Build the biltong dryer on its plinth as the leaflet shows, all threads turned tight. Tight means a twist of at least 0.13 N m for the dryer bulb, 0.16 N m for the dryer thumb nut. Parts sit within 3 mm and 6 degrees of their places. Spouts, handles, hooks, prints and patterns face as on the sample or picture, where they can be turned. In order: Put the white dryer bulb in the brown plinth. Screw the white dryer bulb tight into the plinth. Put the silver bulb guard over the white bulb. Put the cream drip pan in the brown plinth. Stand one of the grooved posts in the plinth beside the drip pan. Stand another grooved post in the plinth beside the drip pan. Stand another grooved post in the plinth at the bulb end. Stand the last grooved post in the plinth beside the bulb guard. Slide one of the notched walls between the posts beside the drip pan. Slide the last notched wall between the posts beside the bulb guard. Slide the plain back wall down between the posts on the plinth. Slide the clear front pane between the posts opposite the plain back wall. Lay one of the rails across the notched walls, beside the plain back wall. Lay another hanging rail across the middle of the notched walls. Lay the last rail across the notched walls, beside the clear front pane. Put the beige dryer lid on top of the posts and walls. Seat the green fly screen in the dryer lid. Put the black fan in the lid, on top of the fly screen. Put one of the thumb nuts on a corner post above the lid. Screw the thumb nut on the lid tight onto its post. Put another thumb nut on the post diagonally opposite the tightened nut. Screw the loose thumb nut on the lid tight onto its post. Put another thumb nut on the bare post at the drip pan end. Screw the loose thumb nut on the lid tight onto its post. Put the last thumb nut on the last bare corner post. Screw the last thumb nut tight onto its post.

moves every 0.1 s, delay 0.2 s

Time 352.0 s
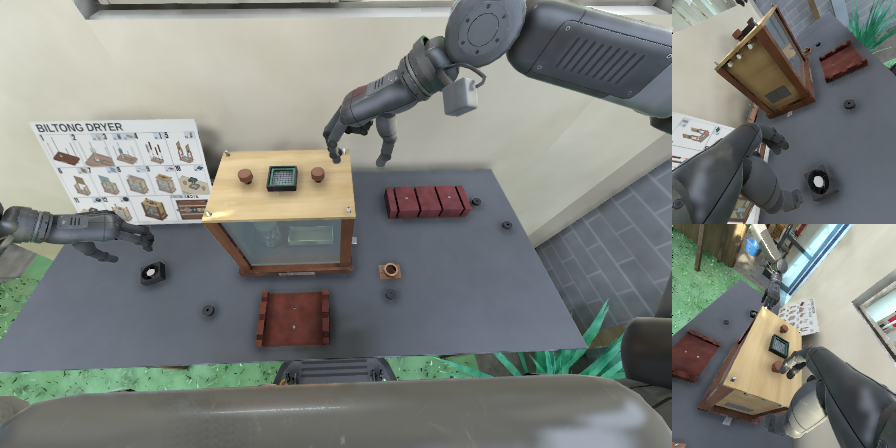C556 R519573331495600504401495516060t515509625i524584625m506584626r490540566l478539560e616536297 L386630309504600502411504455061t515491624i524416626m506415625r490460566l478461560e371553230 E498554

R554491496501509503500 L499511498
R554492495500508503500 L500505499
R554492495500508503500
R554492496500508503500
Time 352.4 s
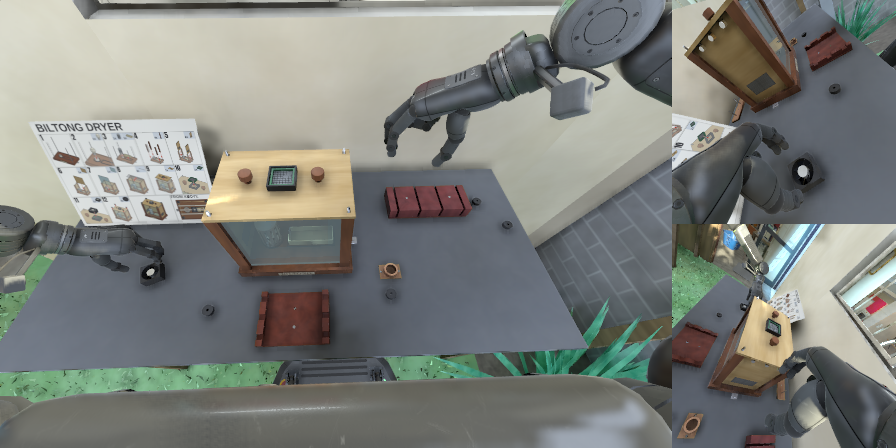C556 R542569329491599506405489529060t515509625i524584625m506584626r490540566l478539560e633540279 L385640307500600501409500459061t515491624i524416626m506415625r490460566l478461560e371557233 E498554

R554492496501508503500
R553492496501508503500
R550493496500508503500
R543494497500507503500
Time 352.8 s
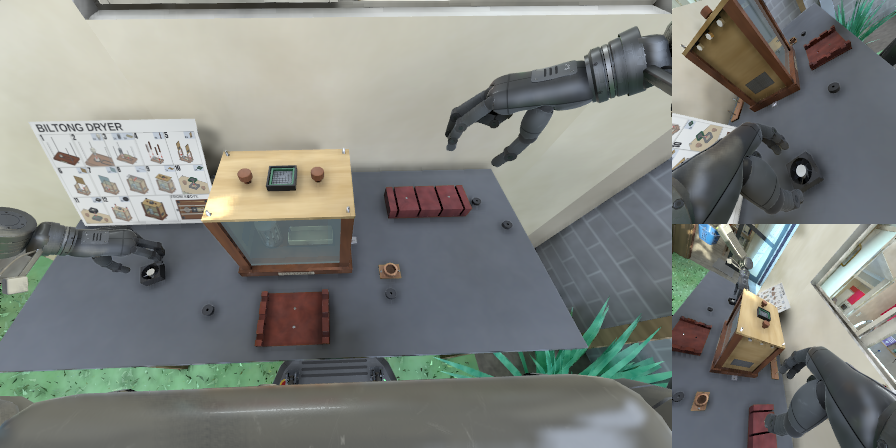C556 R565566328486599508410484541060t515509625i524584625m506584626r490540566l478539560e642545261 L385641307500600501409500459061t515491624i524416626m506415625r490460566l478461560e371557234 E498554

R534495498500505502500
R525496499500504501500
R517497500
R508499500500501500500
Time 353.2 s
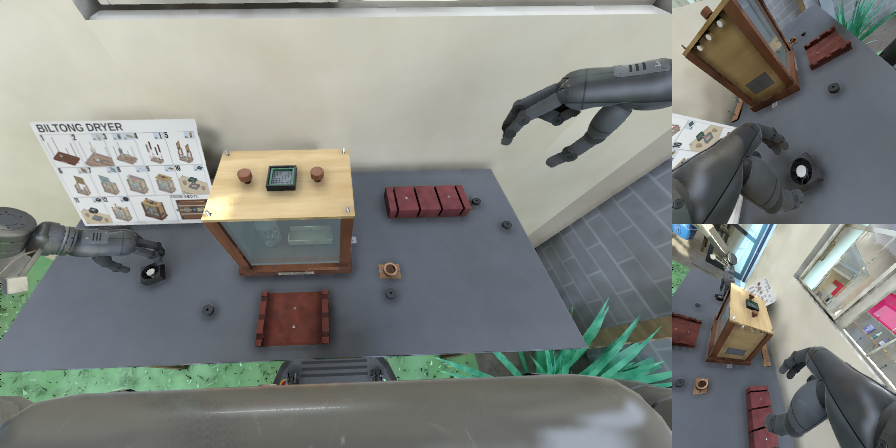C556 R584563327483598510415480549060t515509625i524584625m506584626r490540566l478539560e645549248 L385641307500600501409500459061t515491624i524416626m506415625r490460566l478461560e370557234 E498554

R502500501
hold
hold
hold
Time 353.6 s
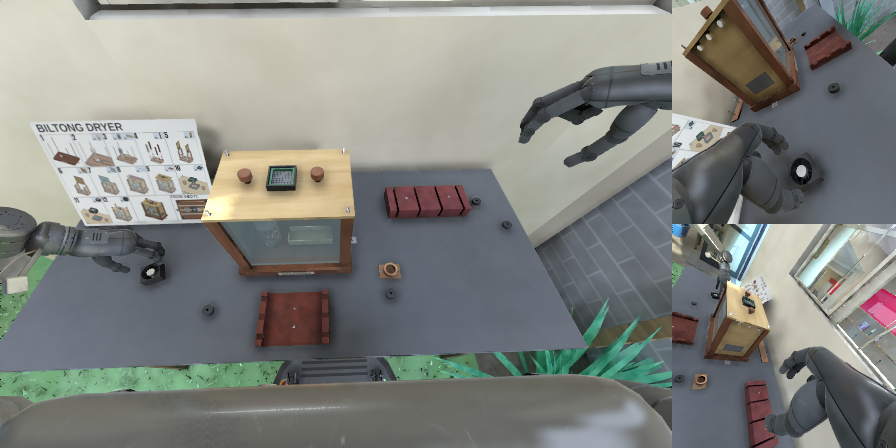C556 R589562327482598511417479552060t515509625i524584625m506584626r490540566l478539560e645549246 L385641307500600501409500459061t515491624i524416626m506415625r490460566l478461560e370557234 E498554

hold
R500500501 L499500501
R499500502 L499500502
hold
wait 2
